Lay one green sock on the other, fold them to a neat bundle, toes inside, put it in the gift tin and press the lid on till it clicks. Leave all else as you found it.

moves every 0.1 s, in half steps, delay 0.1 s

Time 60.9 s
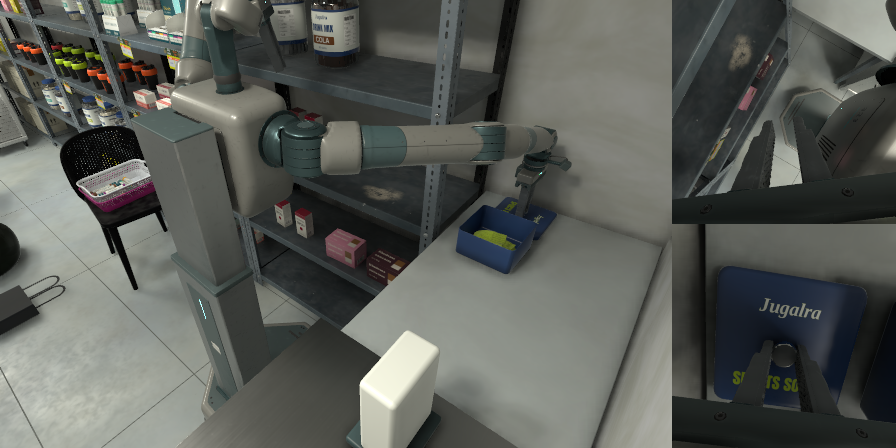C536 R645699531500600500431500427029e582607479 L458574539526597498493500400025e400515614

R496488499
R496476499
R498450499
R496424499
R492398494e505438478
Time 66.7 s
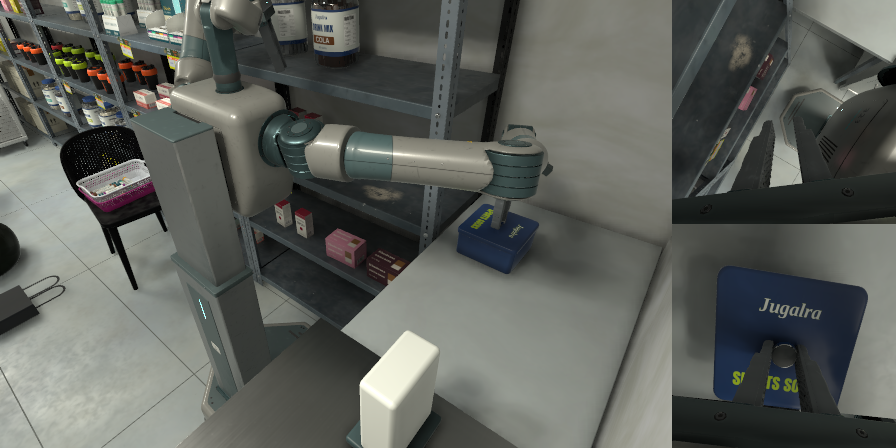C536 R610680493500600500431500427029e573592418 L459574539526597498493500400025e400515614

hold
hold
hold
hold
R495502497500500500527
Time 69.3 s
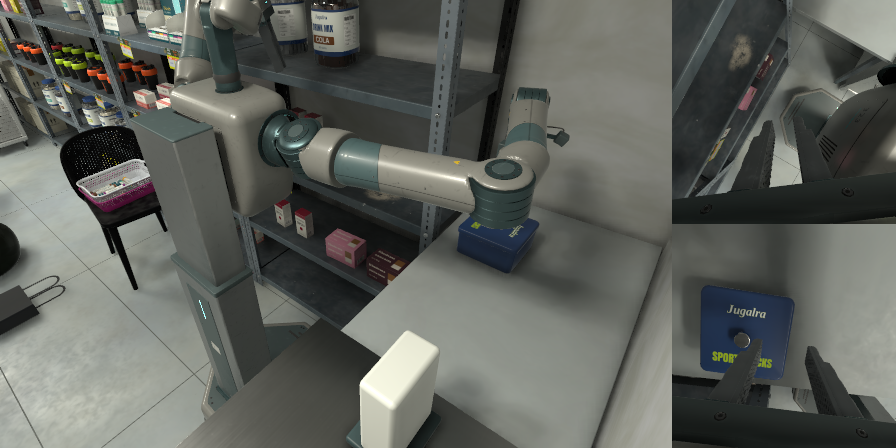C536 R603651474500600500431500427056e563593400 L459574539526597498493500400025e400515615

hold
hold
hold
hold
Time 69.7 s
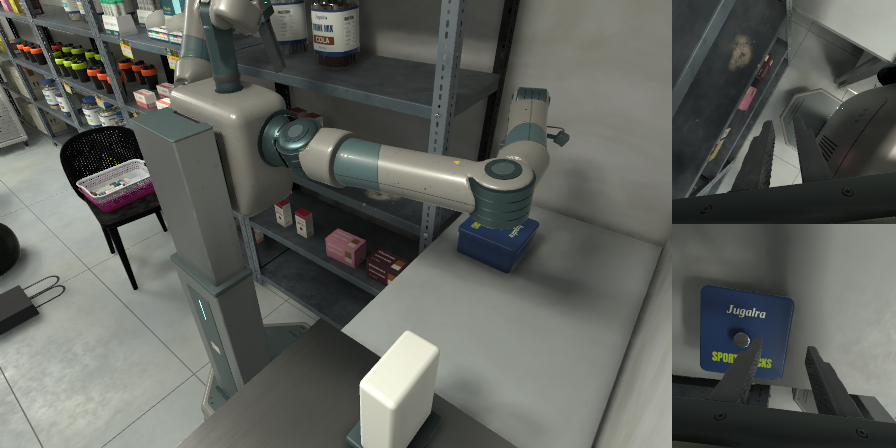C536 R603651474500600500431500427056e563593400 L459574539526597498493500400025e400515615

hold
hold
hold
hold
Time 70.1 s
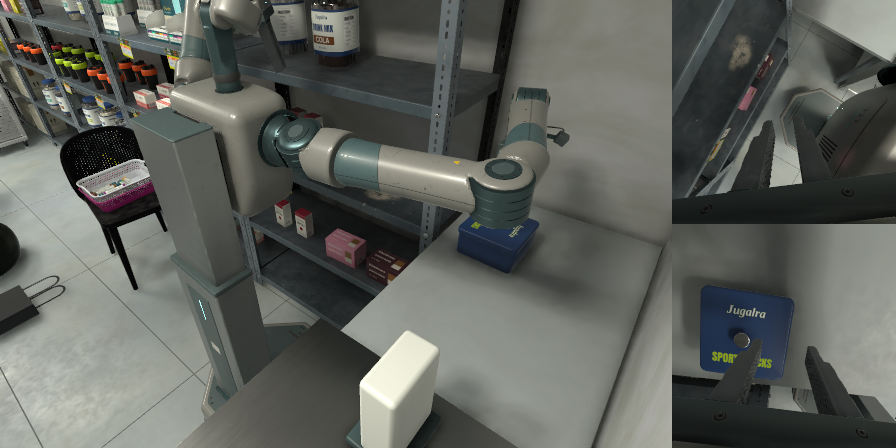C536 R603651474500600500431500427056e563593400 L459574539526597498493500400025e400515615

done
